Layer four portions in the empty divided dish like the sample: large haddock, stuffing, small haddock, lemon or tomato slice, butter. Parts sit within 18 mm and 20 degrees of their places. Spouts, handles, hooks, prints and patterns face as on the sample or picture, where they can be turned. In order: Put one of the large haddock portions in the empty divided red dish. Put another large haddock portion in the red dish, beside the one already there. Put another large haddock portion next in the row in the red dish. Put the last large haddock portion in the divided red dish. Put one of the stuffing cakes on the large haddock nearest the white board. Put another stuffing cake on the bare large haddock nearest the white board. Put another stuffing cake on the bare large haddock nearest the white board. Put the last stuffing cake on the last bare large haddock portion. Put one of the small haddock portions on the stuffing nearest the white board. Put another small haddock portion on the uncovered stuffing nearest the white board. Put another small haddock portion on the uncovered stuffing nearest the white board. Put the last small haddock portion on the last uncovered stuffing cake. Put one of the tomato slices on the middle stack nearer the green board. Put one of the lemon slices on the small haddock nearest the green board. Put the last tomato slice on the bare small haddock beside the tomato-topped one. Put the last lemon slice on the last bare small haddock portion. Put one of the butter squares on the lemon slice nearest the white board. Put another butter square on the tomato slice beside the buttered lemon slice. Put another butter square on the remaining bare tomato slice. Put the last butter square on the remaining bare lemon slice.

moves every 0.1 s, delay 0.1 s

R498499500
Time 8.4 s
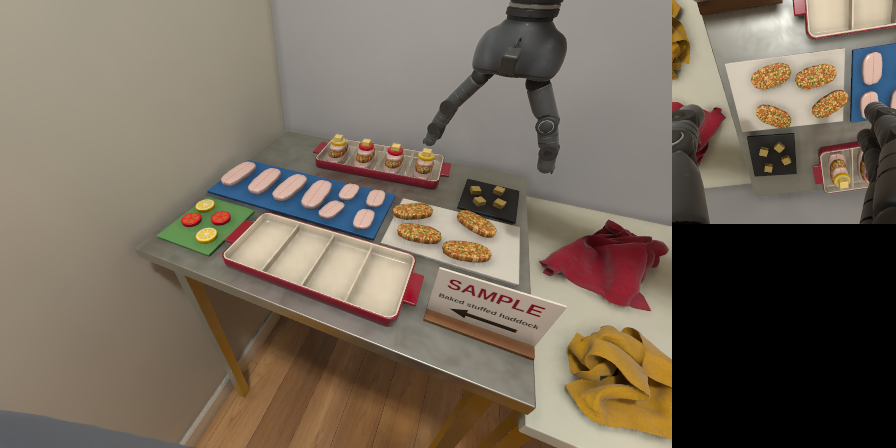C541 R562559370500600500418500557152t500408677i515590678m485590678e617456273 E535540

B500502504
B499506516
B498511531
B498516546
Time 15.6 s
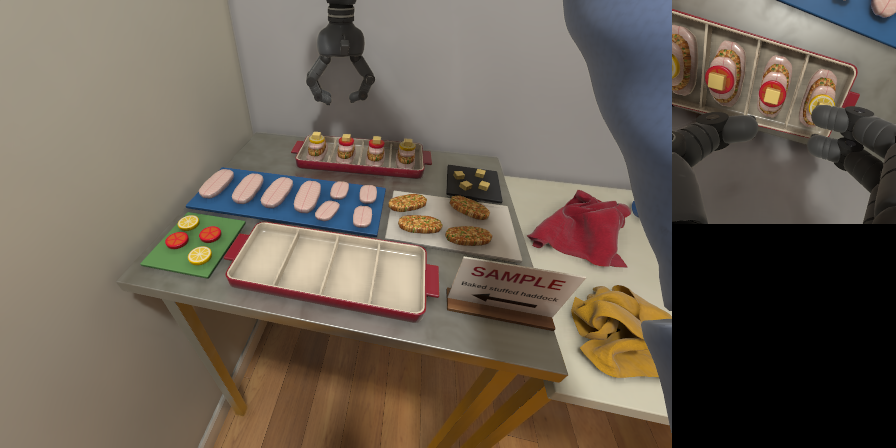C542 R502576458500600500400500495046t500465659i515533660m485533660e552479354 E498541

R494504486
R491507478500501500500
R488510470500502500500
R485514463500503500500
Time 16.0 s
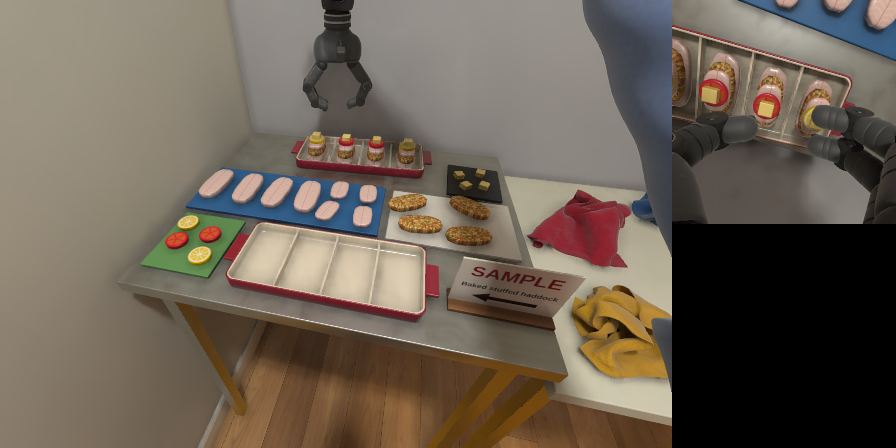C542 R499579451500600501400500496046t500465659i515533660m485533660e556478353 E498541

R483516459500504500500e522500499
R482516457499504500500e519501499
R482516456499504501500e517504502
R482517457499505501500e517506503
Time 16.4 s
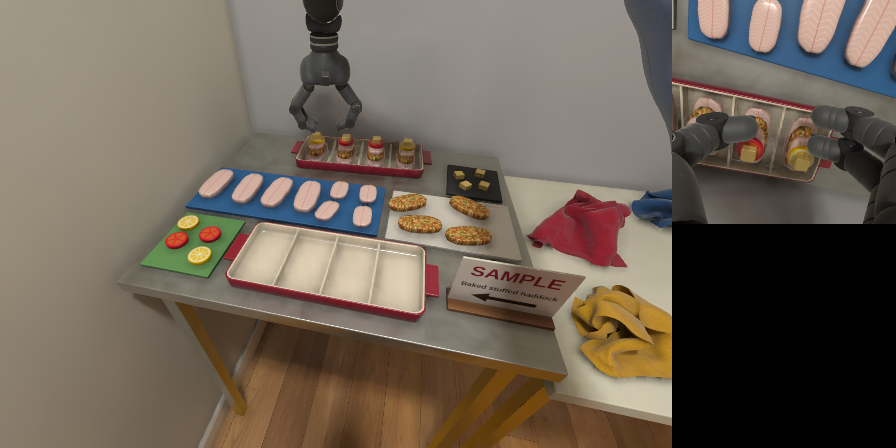C542 R492586434500600501400500502046t500465659i515533660m485533660e566477352 E498541

R483517457499505500500e513507503
R483518457499505500500e510509504
R483519458499505500500e508510505
R485519465499505500500e506511507
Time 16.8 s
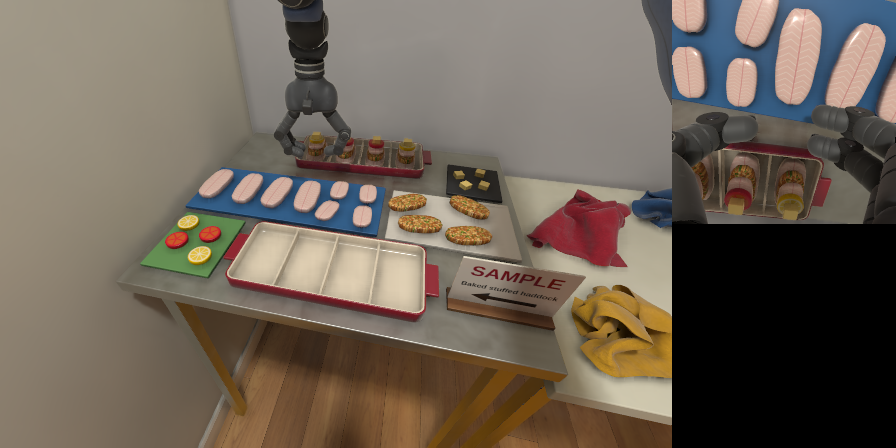C542 R485594416500600501400500510046t500465659i515533660m485533660e573478353 E498541

R488518473500504500500e504512508
R493517482499503500500e503512507
R496514490499502501500e501511506
R498506497
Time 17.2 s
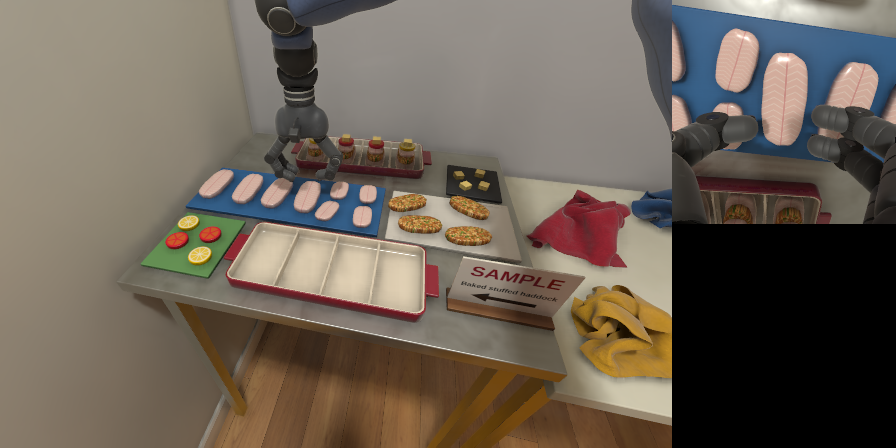C542 R482602406500600500401500515046t500465659i515533660m485533660e574482355 E498541

R499501499500501500500
hold
hold
R499505499
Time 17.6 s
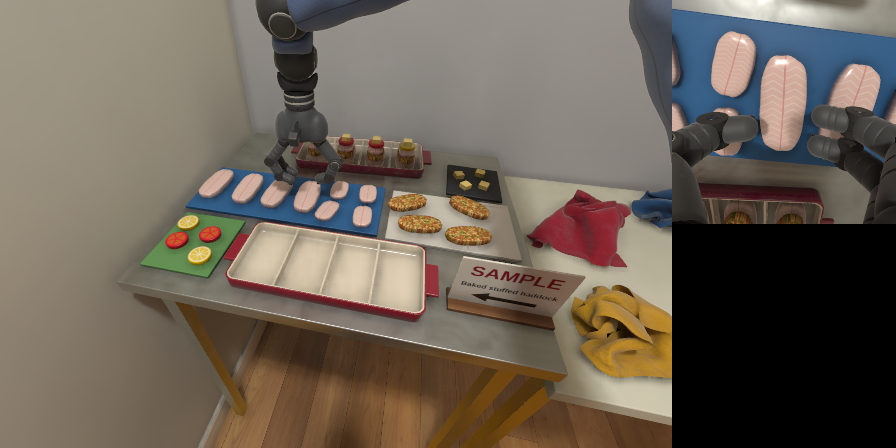C542 R481603406500600500401500517046t500465659i515533660m485533660e575483356 E498541

R500512499
R500517499
R500518499
R499514499
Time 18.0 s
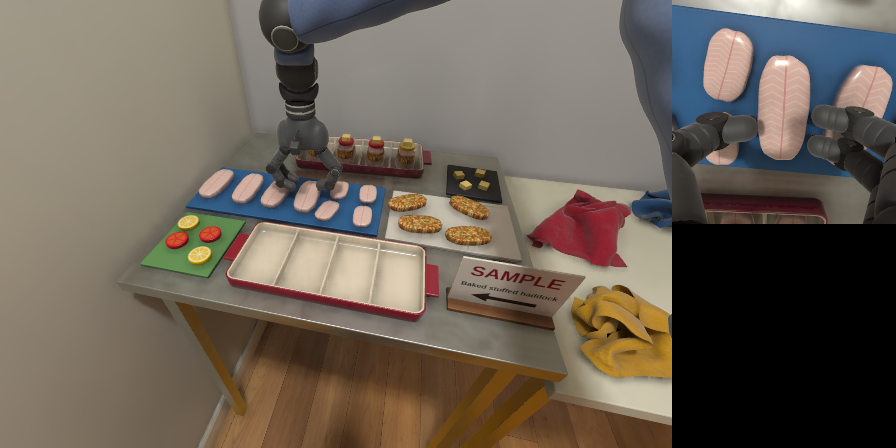C542 R482609406500600500401500517046t500465659i515533660m485533660e575486357 E498541

R499509498
R502504497
R506502497
R507500498
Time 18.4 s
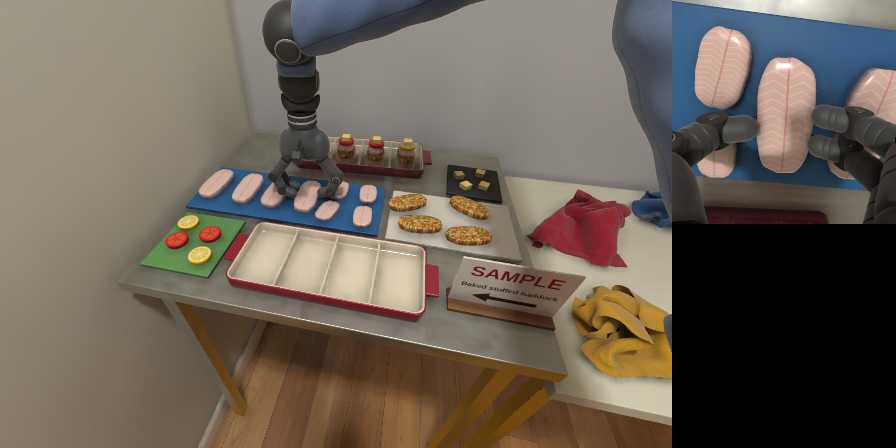C542 R483613405500600500401500517046t500465659i515533660m485534660e575489359 E498541

R507500498500500501500
R504500499
hold
hold
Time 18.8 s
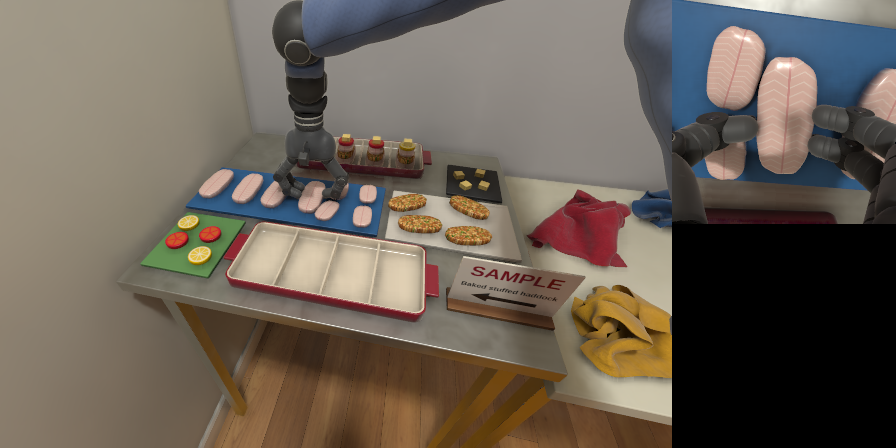C542 R485614405499600500401499517046t500465659i515534660m485534660e579490359 E498541

hold
R499499499
R500500499
hold
hold
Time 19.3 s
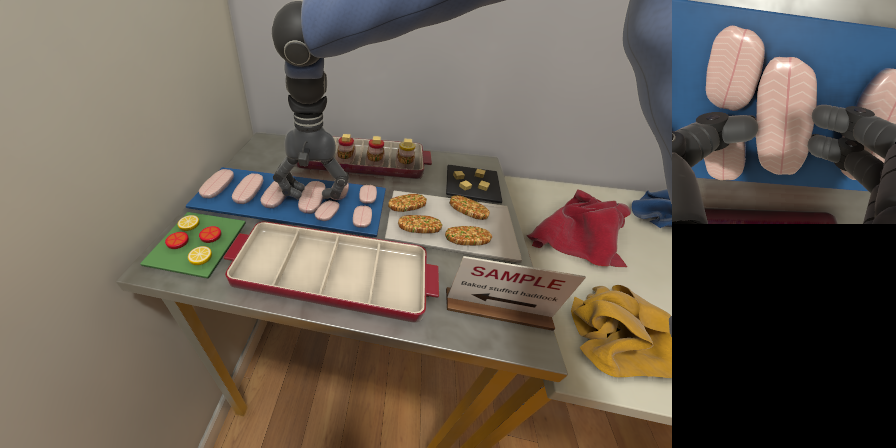C542 R485614405499600500401499517046t500465659i515534660m485534660e579490359 E498541

hold
hold
R499498499
Re498499500
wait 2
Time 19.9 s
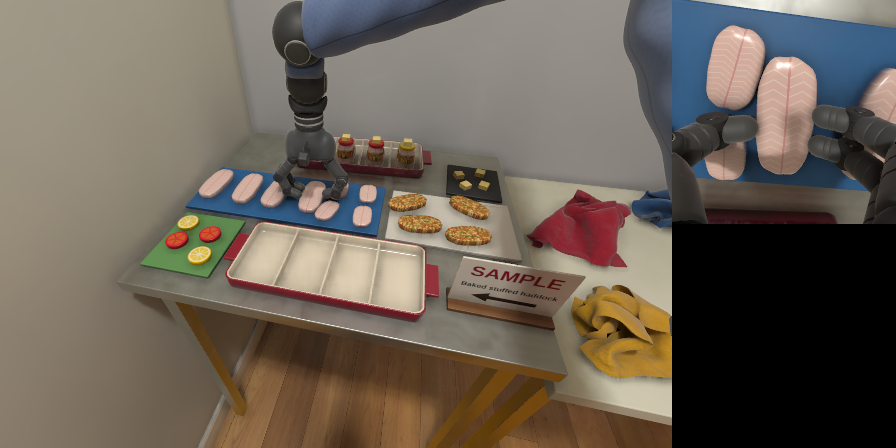C542 R485614405499600500401499517046t500465659i515534660m485534660e579489358 E498541

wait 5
Rt500507500i500495500m500495500
R500499499t500508500
Rt500502499i500499500m500499500
Rt500504497i500497498m500497498
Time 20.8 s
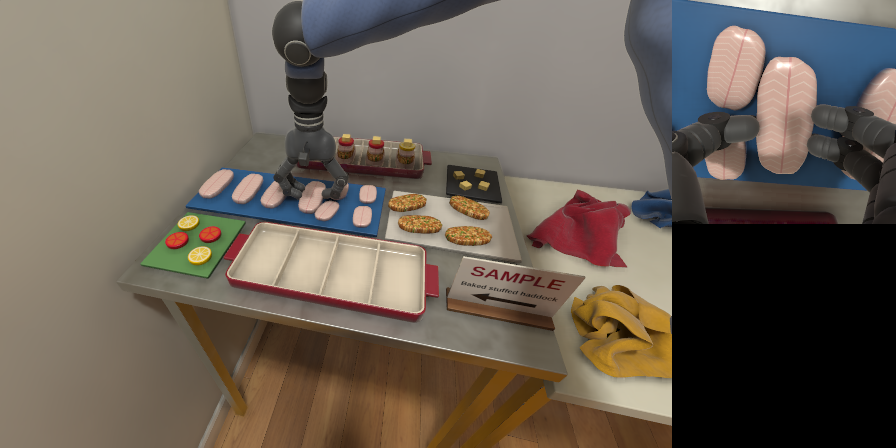C542 R485614405499600500401499517044t500467660i515534661m485533661e579489358 E498541

Rt500507496i500494497m500494497
R499499499t500509496i500493497m500493497
hold
hold
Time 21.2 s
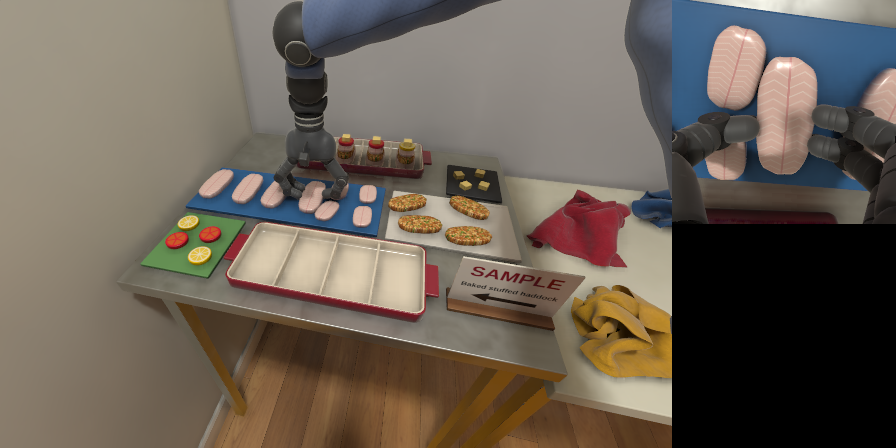C542 R485614405499600500401499517045t500466659i515534660m485533660e579489358 E498541

R499502499t500507497i500494498m500494498
R499505499t500506498
Rm500495499
Ri500496500
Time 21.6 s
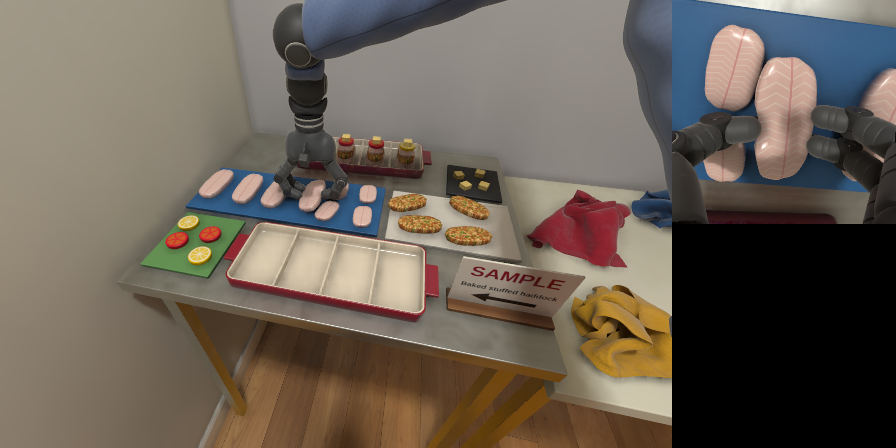C542 R485615405499600500401499517041t500468658i515532659m485532659e579490359 E498541

Rt500504498
Rm500497500
Rt500504499
R501499498
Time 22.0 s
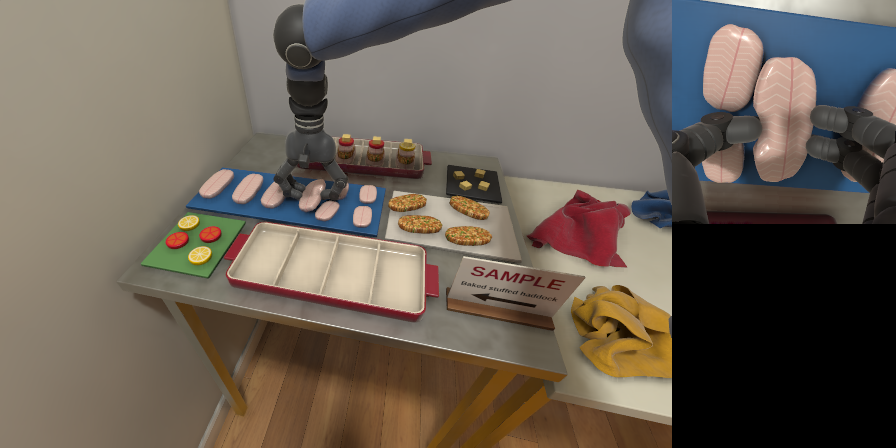C542 R485615405498600500401498517040t500469658i515532659m485532659e579490359 E498541

R500494498
R498486494500501499500
R494478488
R488476475e497485492
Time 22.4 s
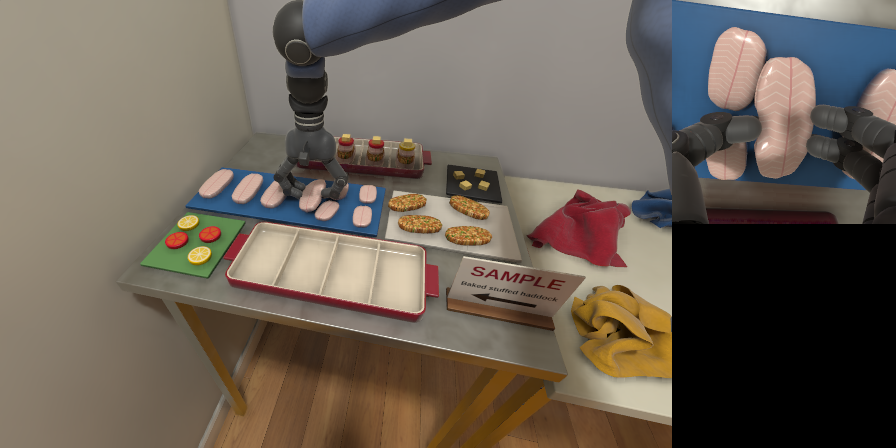C542 R485612404499600500401499517042t500468659i515533660m485533660e579489358 E498541

R483479464500501500500e495486493
R480486457e494491496
R479492455500501499500e492495498
R480495455e490496499
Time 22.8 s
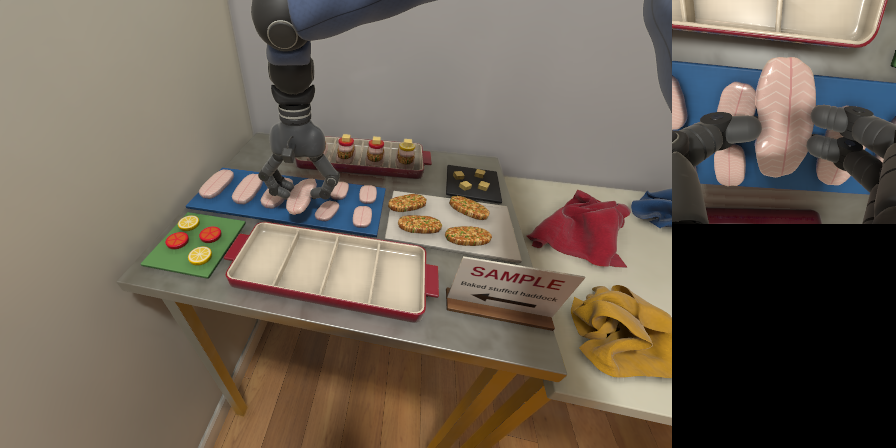C542 R479605391499600501402499518042t500468659i515533660m485533660e578482355 E498541

R480494456499501500500e490497499
R480495455499501500500e489498500
R480498456499501500500e486499501
R482501461499501500500e486501502
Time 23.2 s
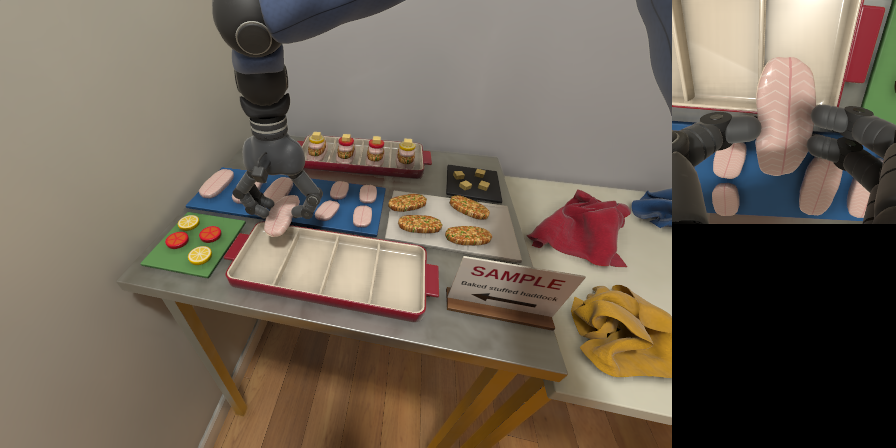C542 R471603372500600501402500520042t500468659i515533661m485533660e573480354 E498541

R485504468499501500500e489504504
R490508479t500505498i500496499m500496499e491506505
R495509489t500503499i500497499m500497499
R498506496t500500501i500498501m500498501
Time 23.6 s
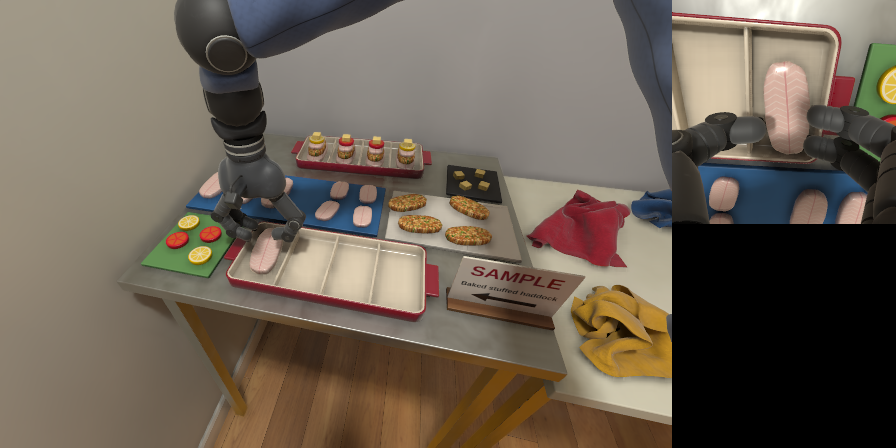C542 R465605358500600500402500521033t500473657i515529659m485529659e568480355 E498541

Rt500497501i500500501m500501501
Rt500497501m500501501
Rt500499500i500499500m500500501
R499501501500499500500t500500501i500499500
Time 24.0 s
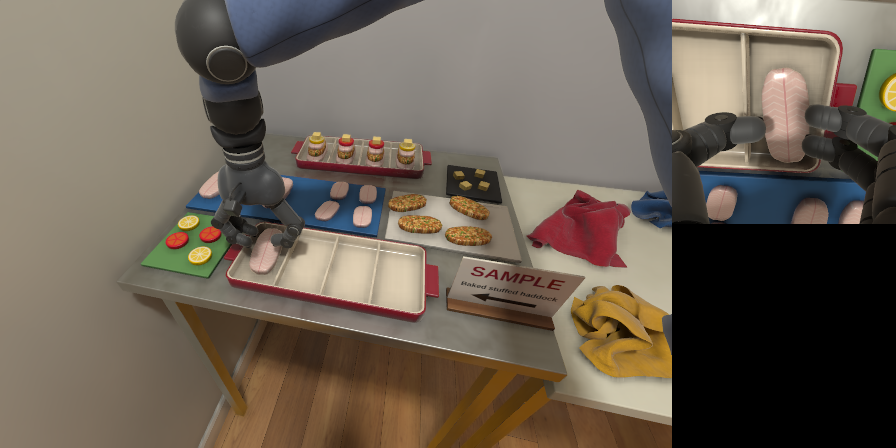C542 R465607357500600500402500521034t500472658i515528660m485528660e567481355 E498541

R499504503500498500500t500509500i500491500m500491500
R499506505500496500500t500501500i500499500m500499500
R499506505500495500500t500499500i500499500m500499500
R499507504501495500500t500502500i500495500m500495500
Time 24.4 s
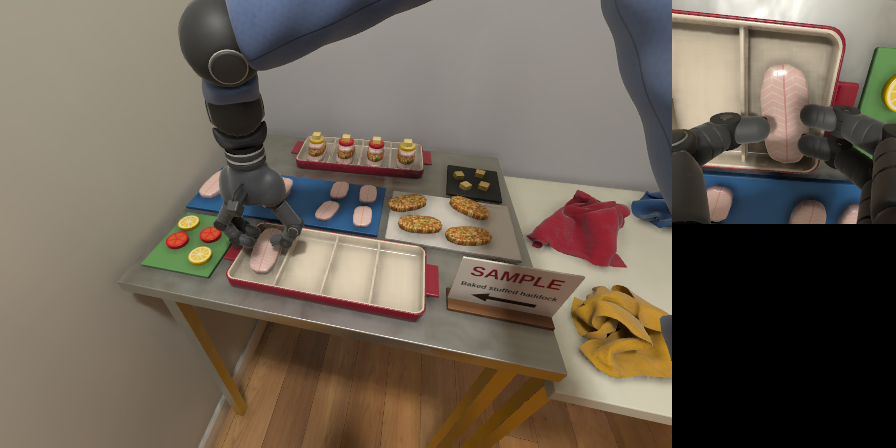C542 R464608359500600500402500518024t500476658i515523660m485524660e567482356 E498541

R499508502501494500500t500503500i500495500m500495500
R499507500500495500500t500504500i500495500m500495500
R499504500500496500500t500504500i500497500m500496500
R499502500
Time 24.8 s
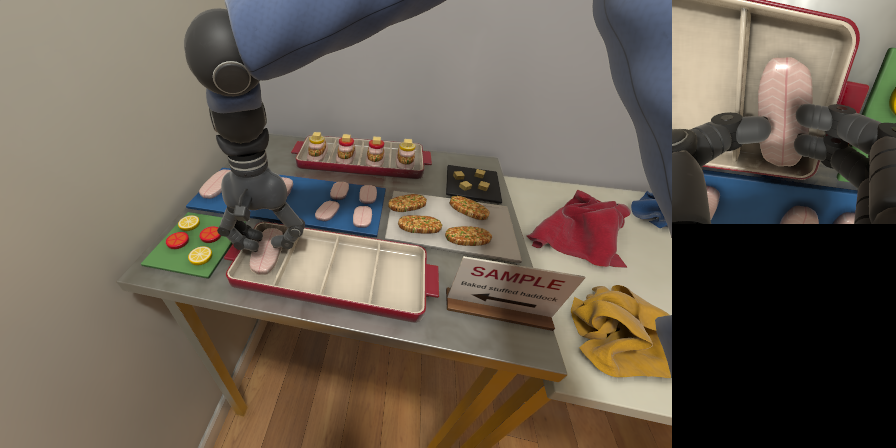C542 R464612360500600500400500510020t500477658i515519660m485520660e566484357 E498541

R499500499t500499500i500499500m500499500
Rt500500499i500498499m500498499
Rt500499500i500500501m500499500
Rt500502499i500499499m500498499
Rt500501500i500500501m500500501
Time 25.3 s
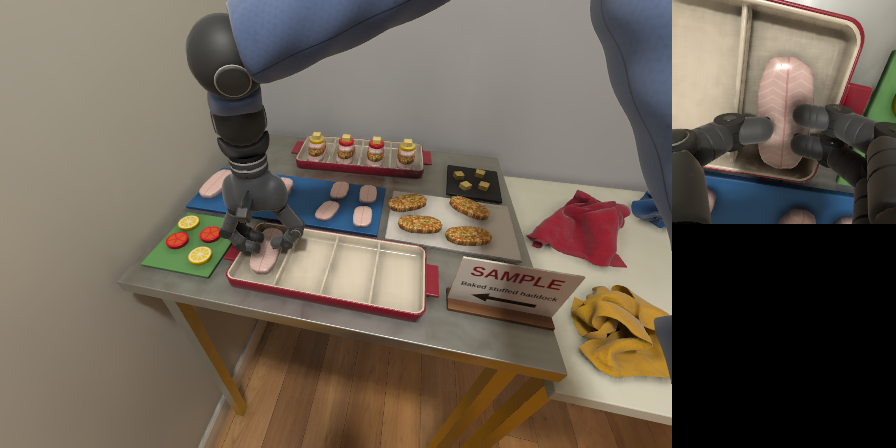C542 R464613361500600500400500508014t500480658i515517660m485516660e566484357 E498541

R499500499i500499500m500499500
R499501499t500502500i500501500m500501500
Rt500502501
hold
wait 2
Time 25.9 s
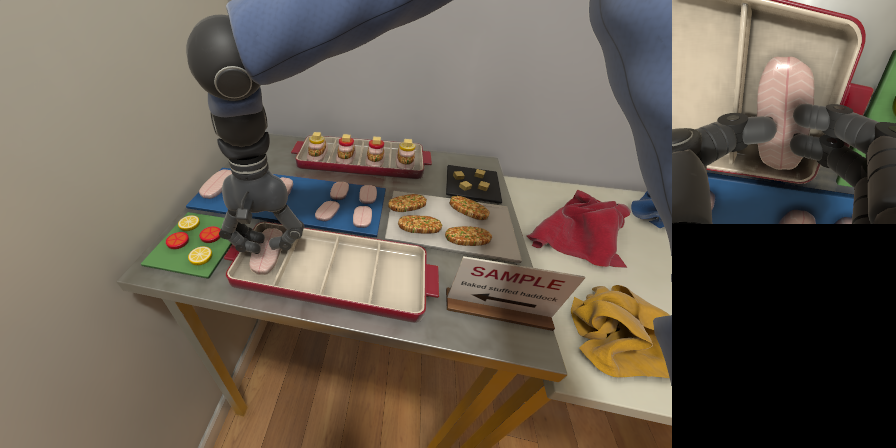C542 R464613361499600500400499508013t500482659i515517660m485517660e566485358 E498541

R499500499
Ri500499500m500500501
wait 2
R500500497500504499500
R500500494500507499500
R499500492500509499500
R499500492500509499500e498501501
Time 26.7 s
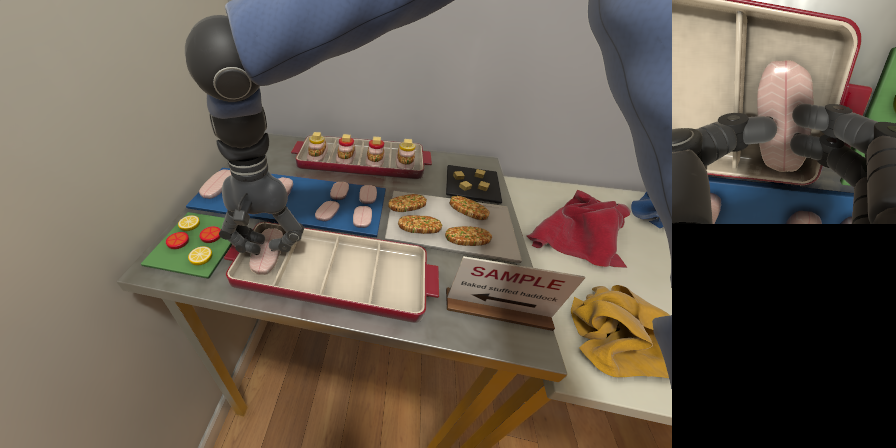C542 R464613359500600500401500515012t500482659i515517660m485517660e566485358 E498541

R499500493500506499500e499500500
R500500493e501501501
Re501502501
hold
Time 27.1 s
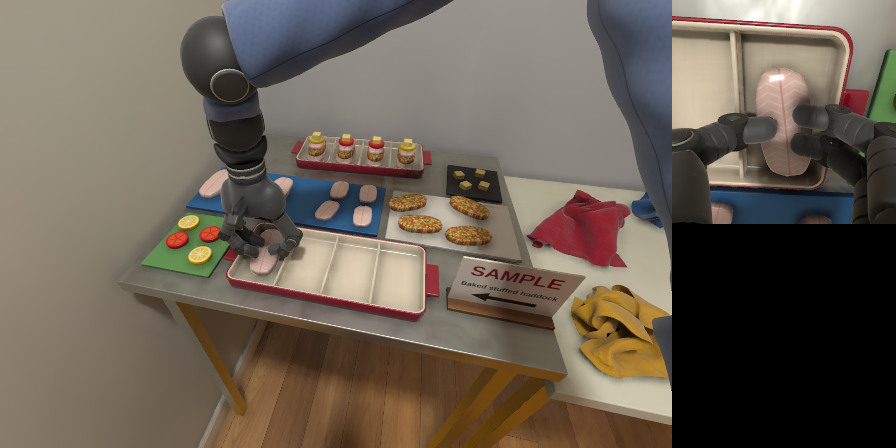C542 R465613357500600501402500522012t500482659i515517660m485517660e565485358 E498541

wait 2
Rm500500499
R499501499
R499501498500501500500
R499501497500502500500
R499501496500504500500i500501501m500501501
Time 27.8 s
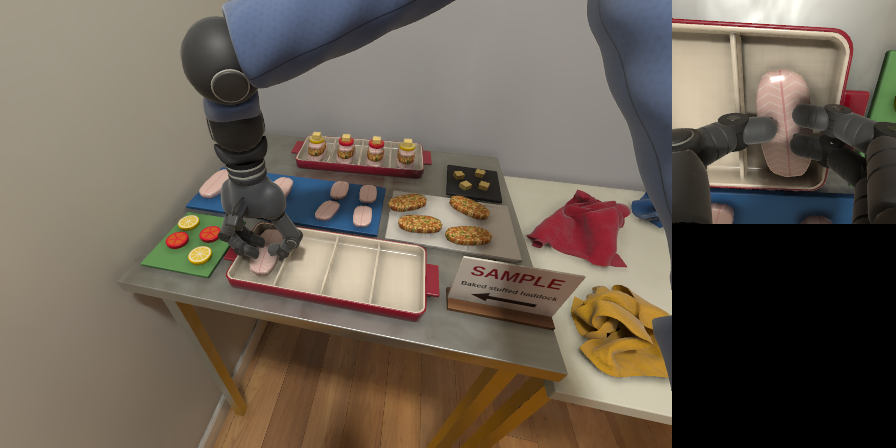C542 R465613357500600500403500523012t500482659i515516660m485517659e566485358 E498541

R499501494500505499500t500499500
R498500494500505499500
R498500494500505500500
R498501494500505500500
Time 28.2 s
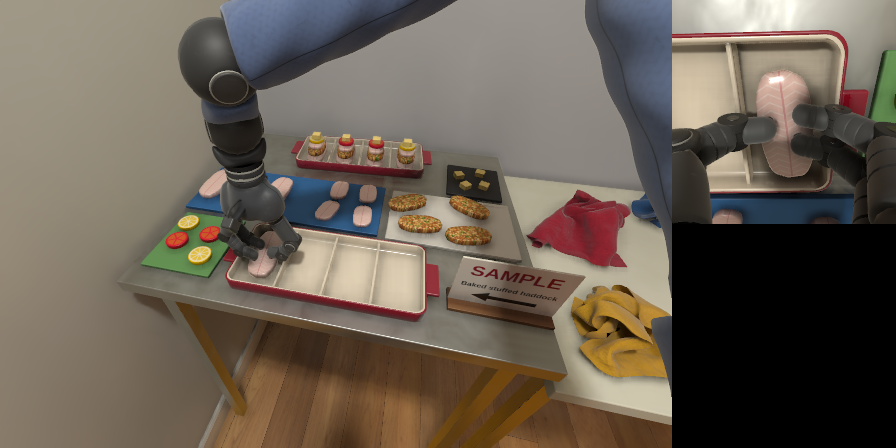C542 R464613355500600500404500529013t500481659i515516660m485517660e565485358 E498541

R499501495500504499500
hold
Ri500501501
hold
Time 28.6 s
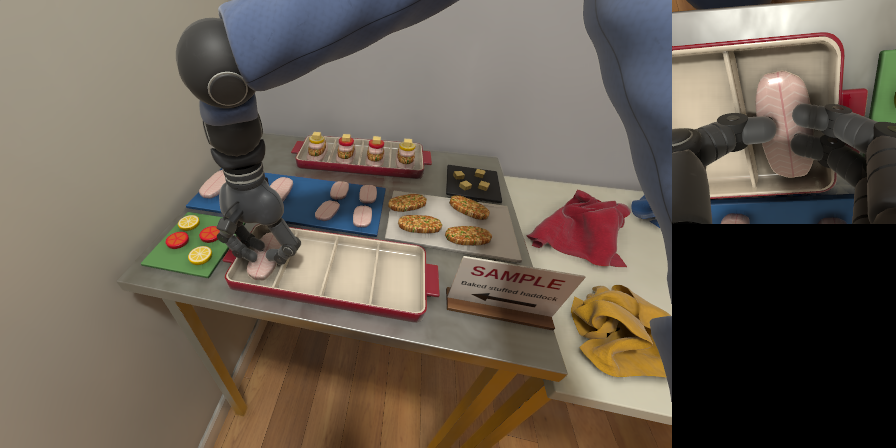C542 R464613354500600500406500534013t500481659i515517660m485518660e565486358 E498541

Ri500502501m500499500
R499500499t500496500i500506501m500504500
R499494499t500487501i500517500m500514500
R498488501t500484501i500523500m500520500e502493497
R498482511500499500500t500488500i500514499m500513500e504490494
R499480523i500504500m500505500e505491495
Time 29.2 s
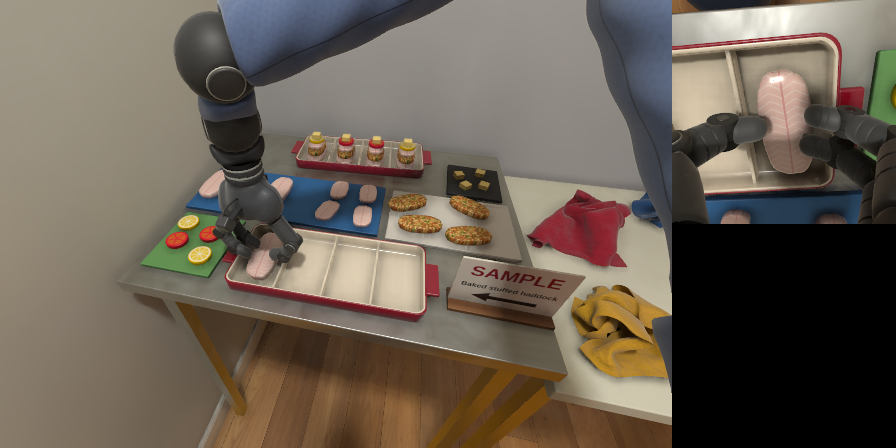C542 R464611354500600500406500534037t500470659i515531660m485529660e566484357 E498541

R499484536500499500500i500498500e503496497
R498490544500499500500m500499500e499500500
R498496548500498500500e496504502
R498497549e493505504
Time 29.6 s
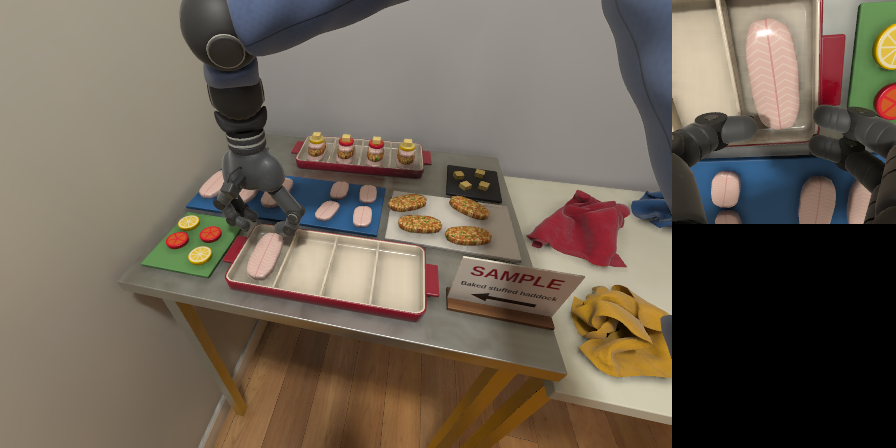C542 R464605368500600500405500532048t500464659i515535660m485534660e567482356 E498541

R498498548501499500500e491505504
R498499547501499500500e489505504
R499500548501498500500e487507505
R499501547e485509505
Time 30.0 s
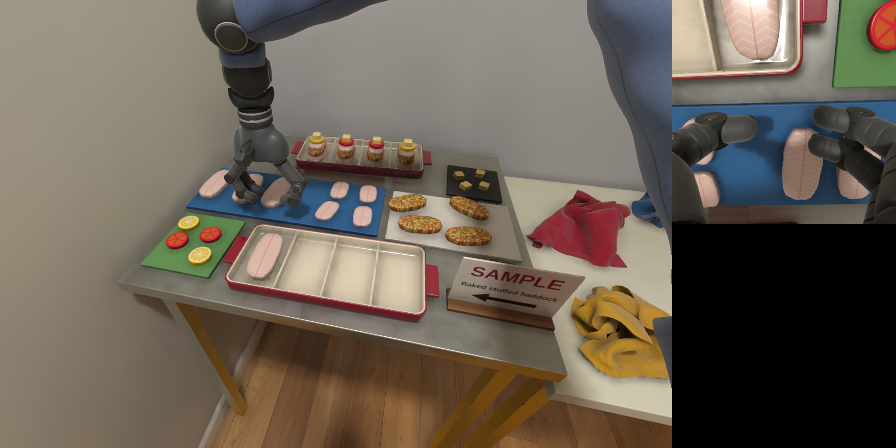C542 R463604390500600499405500530047t500464659i515534660m485534660e563483357 E498541

R499505542501499500500e485510506
R498508533501499500500
R498509521
R499511509501499500500
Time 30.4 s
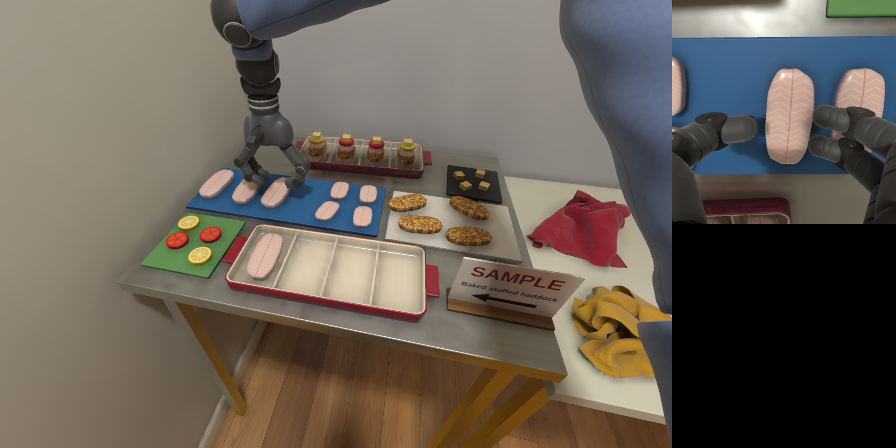C542 R463607408500600499404500528047t500464659i515534660m485534660e557487359 E498541

R500506502
hold
hold
R498499498501500500500
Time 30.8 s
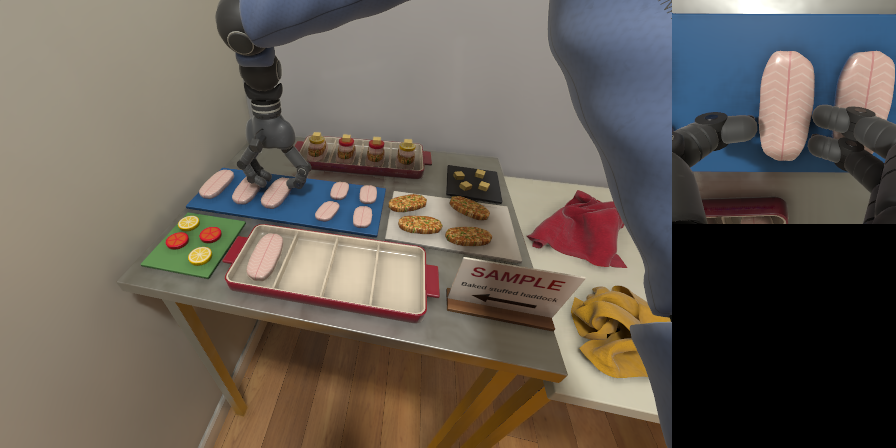C542 R463610411500600499404500527047t500464659i515534660m485534660e556489360 E498541

hold
R499499499
hold
hold
hold
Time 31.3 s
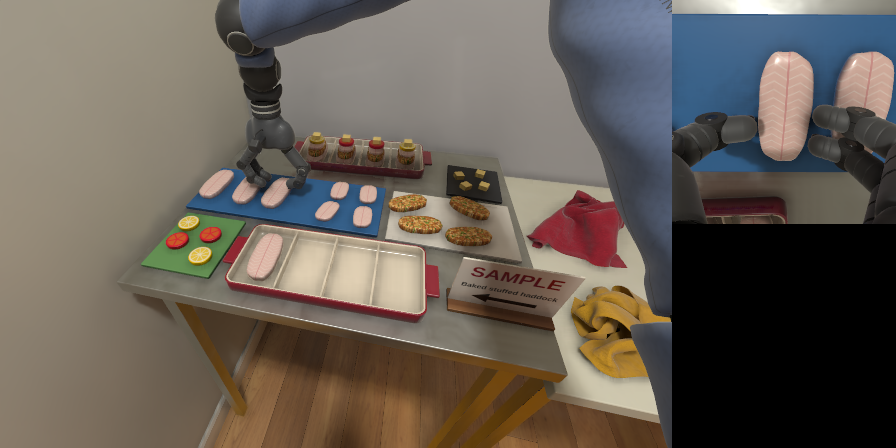C542 R463610411500600500404500527047t500464659i515534660m485534660e556489360 E498541

R500498499
hold
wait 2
R499504500
R499508502
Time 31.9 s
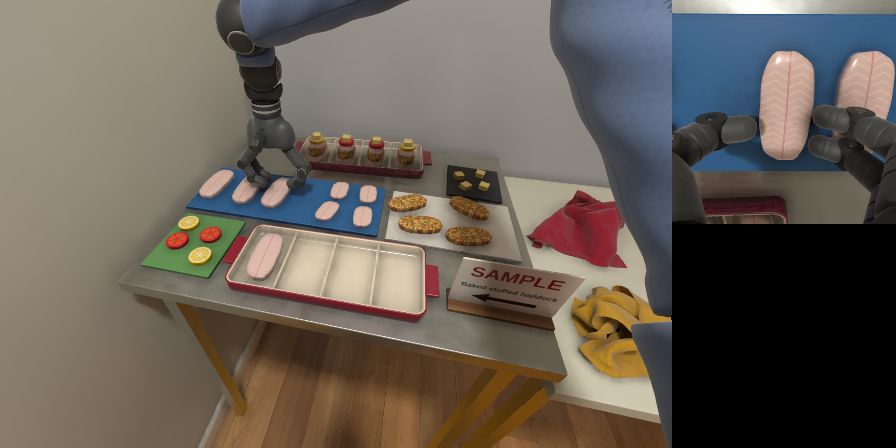C542 R463610411500600500404500527047t500464659i515534660m485534660e557489360 E498541

R499509501500501500500
R499507500
R502504498
R505501497
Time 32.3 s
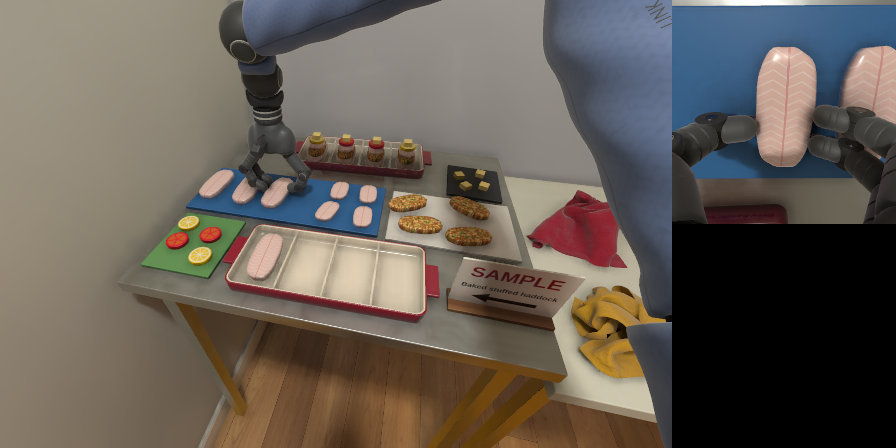C542 R463614411500600500404500528047t500464659i515534660m485534660e556492361 E498541

R507500496
R507500496
Ri500499500
hold
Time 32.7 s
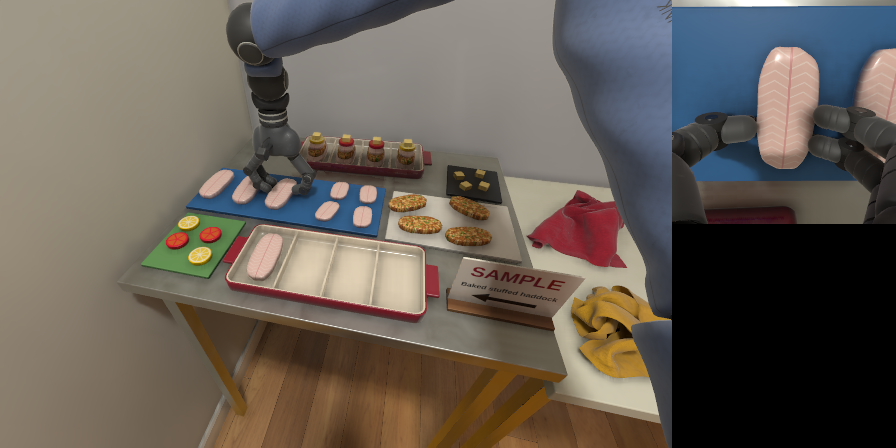C542 R466614410500600500404500528047t500464659i515535660m485534660e559492362 E498541

R499500499500500500500
hold
Ri500499500
hold
hold
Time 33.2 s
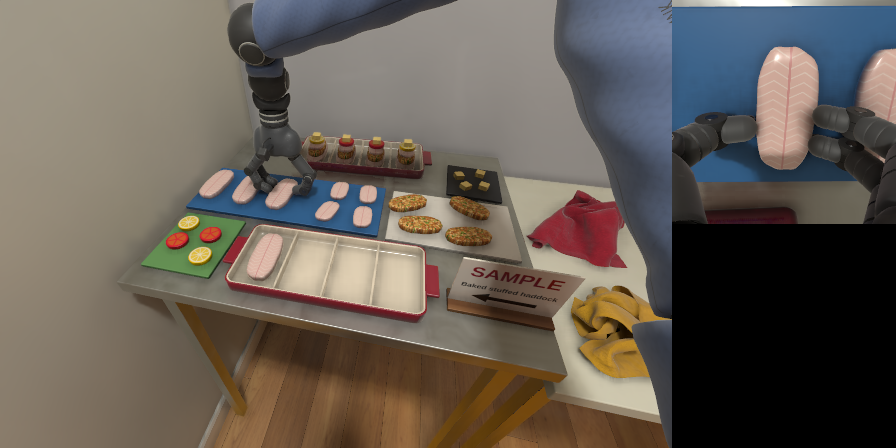C542 R466614410499600500404499528047t500464659i515534660m485534660e560492362 E498541

R499498499
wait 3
Rt500507500i500495500m500495500
Rt500509500
Rt500498500i500501500m500495500
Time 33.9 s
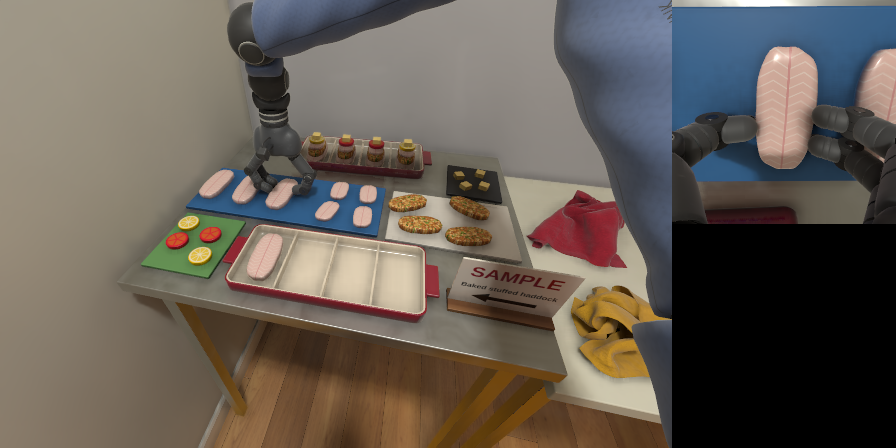C542 R466614410499600500404500528045t500465659i515533660m485533660e560492361 E498541

Rt500500499i500497499m500498499
Rt500503498i500495498m500495498
Rt500507497i500493497m500495497
Ri500494498
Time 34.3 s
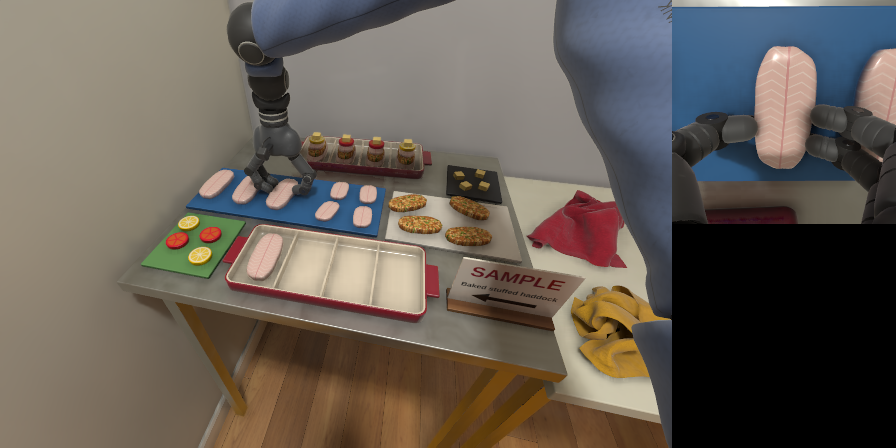C542 R466614410500600500404500528044t500465659i515532660m485531660e560492361 E498541

Rt500508496m500495498
hold
hold
R500502499t500506497
